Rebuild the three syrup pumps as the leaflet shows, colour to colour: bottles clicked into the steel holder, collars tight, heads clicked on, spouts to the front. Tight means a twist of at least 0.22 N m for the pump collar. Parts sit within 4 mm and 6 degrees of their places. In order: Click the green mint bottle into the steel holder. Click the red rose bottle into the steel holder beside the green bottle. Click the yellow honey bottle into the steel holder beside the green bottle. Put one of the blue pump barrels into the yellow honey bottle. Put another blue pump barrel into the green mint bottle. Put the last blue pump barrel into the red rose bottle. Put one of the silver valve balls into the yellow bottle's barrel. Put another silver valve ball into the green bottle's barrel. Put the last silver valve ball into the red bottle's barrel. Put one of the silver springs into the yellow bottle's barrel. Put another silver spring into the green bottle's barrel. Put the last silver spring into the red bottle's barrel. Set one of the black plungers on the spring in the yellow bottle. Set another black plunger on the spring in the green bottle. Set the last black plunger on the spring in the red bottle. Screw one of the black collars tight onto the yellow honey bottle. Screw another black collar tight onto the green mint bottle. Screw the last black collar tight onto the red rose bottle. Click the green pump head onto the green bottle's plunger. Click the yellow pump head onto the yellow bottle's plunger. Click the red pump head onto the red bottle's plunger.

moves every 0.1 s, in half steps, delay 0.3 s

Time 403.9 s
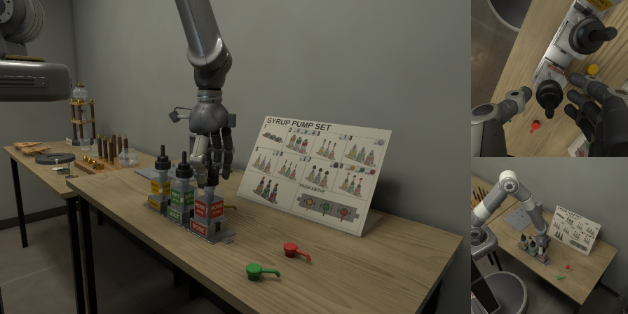C514 R488553439500600500524500597059t500458676i530540678m500540678r470539678e446394447

Rt500509500i500492500m500492500r500492500
Rt500512500i500488500m500488500r500488500
R500500500500502500500t500512500i500488500m500488500r500489500
Rt500508498i500496499m500496499r500496499
R500500500500502500500t500517495i500494498m500492498r500494498
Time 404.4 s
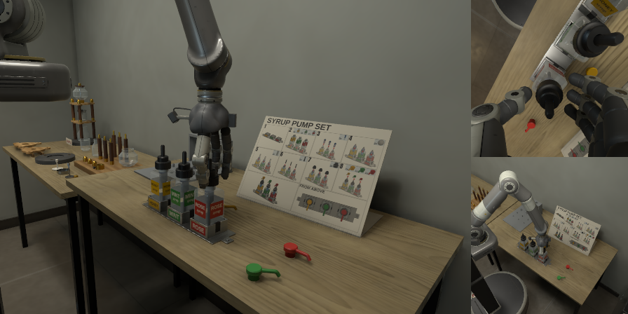C514 R488553439500600500523500597052t500461676i530536678m500537678r470536678e446394446

R500500500500506500500t500526489i500490496m500486495r500489496
R500500502500524500500t500525490m500485496
R500500504500546500500t500525491i500491498m500481495r500491498e496504528
R500498506500570502500t500522493i500496500r500496500
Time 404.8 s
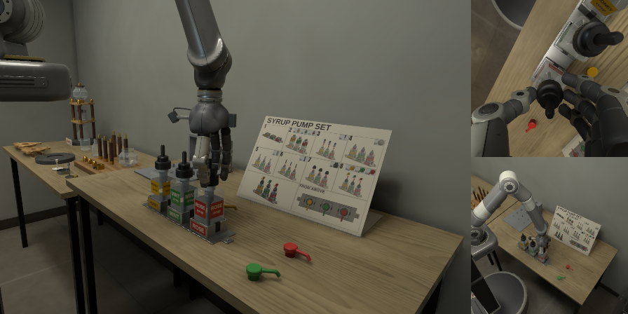C514 R488553438500600500525500597040t500469676i530526677m500532678r470526677e446394447

R500498508500590502500t500519494i500499501r500499501
R500498508500600500500t500517495i500502501m500484497r500501501
R500498508498602500500t500514495i500503501m500486497r500503501
R500500508498602500500t500511497i500504501m500487498r500504501
